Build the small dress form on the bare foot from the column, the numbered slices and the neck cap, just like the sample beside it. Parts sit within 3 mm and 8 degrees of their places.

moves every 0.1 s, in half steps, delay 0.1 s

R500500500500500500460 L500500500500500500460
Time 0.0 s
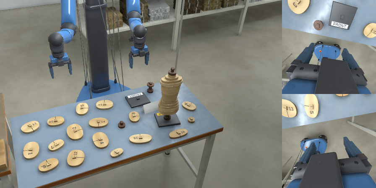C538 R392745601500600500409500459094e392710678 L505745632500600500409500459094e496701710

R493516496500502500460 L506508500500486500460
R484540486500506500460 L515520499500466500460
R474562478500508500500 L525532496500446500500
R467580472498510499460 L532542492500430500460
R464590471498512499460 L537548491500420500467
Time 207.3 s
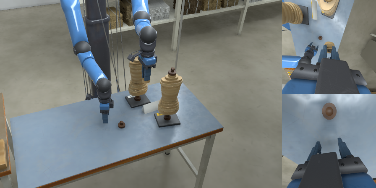C538 R461782549500600500501500400058e422711619 L514704537500600500538500408017e507662616

B510507500
B504503500
hold
hold
hold
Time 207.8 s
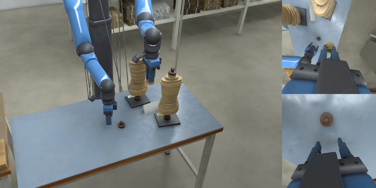C538 R465782547500600500501500400058e427711616 L518704535500600500538500408017e512662613

R502500501
hold
hold
hold
hold
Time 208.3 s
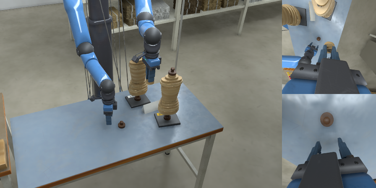C538 R465783547500600500501500400058e427711616 L518704535500600500538500408017e512662613

R511504498
R523510493
R524510491
R516506495
R507502498
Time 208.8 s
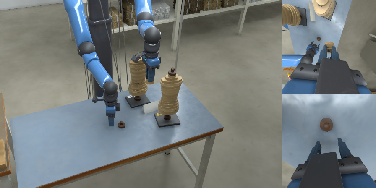C538 R469784545500600500502500400058e430709614 L518704535500600500538500408017e512662613

hold
hold
R529510502
R557522501
R559524499
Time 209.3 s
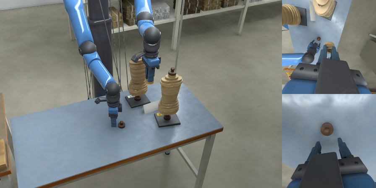C538 R474786546501600500502500400058e432707612 L517703535500600500538500408017e512662613

R547522499
R526518498
R506512500500500500460
R499504502500500500460
R499500502498500499460
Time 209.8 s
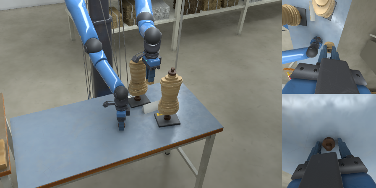C538 R482792545500600500502500400057e441699605 L518704535500600500538500408017e512662613

R500500500498500499460
R500500500500500500490
R500500500500500500490
R500498500500500500490
R499488502
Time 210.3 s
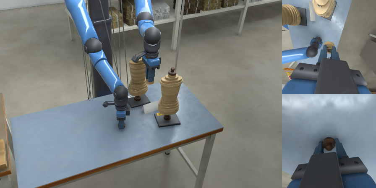C538 R482791545500600500502500400041e441699605 L518704535500600500538500408017e512662613

R498470499500502500500
R496440488500516500500
R491410476500532500500
R490392469502542501500
R487384464502548501500
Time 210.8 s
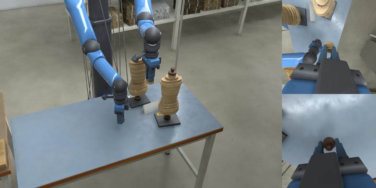C538 R481776542500600499485499401041e438703608 L517704535500600500538500408017e512662613

R488390462502548501500
R490402467502544501500
R493432478500530500500
R496462488500516500500
R498486495500508500500
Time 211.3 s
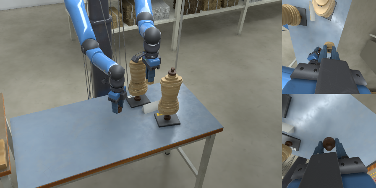C538 R478751534500600500450500413041e437699603 L518704535500600500538500408017e512662613

hold
R500498500
hold
hold
B494501500
B483503501
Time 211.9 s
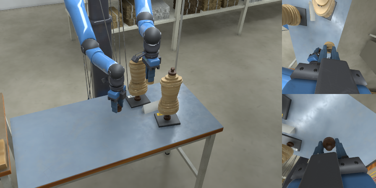C538 R478750533500600500448500415041e437698602 L517704535500600500538500408017e512662613

B471506501
B460508501
B451510501
B445511502
B441512502
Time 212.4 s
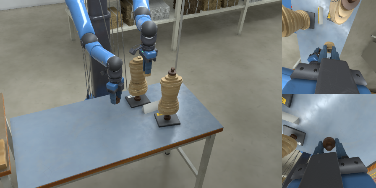C538 R474750554500600500448500414041e434698619 L514704556500600500539500408017e508662631

B439512502
B439511502
B443511502
B448510502
B456509501
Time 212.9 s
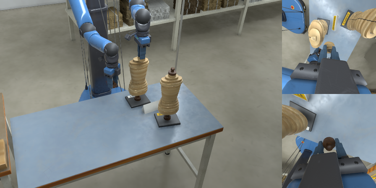C538 R468750587501600500449500414041e427698653 L507703590500600500539500408017e501662665

B465507501
R502506494502500501500 B476505501
B488502501
hold
hold
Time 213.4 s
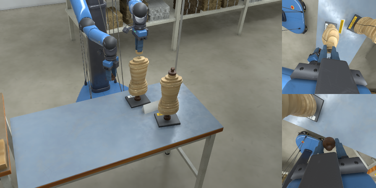C538 R465749602500600500449500414041e424698669 L504703605500600499540500408017e497663682

hold
R499498502
hold
hold
hold
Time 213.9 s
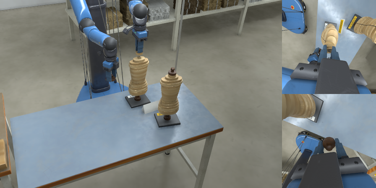C538 R465750601500600500449500414041e424698669 L505704604500600500540500408017e498662681

hold
R499500497
R492496499 L500506494
R485494501 L498508493
R485494501 L498510495
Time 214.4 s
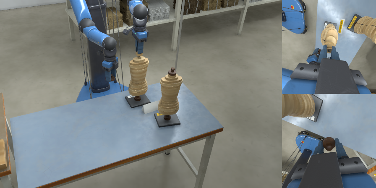C538 R464750601500600500449500414041e423698669 L505705603500600500540500408017e498662681

R487496500 L498510499
R494498498 L500506500
hold
hold
hold
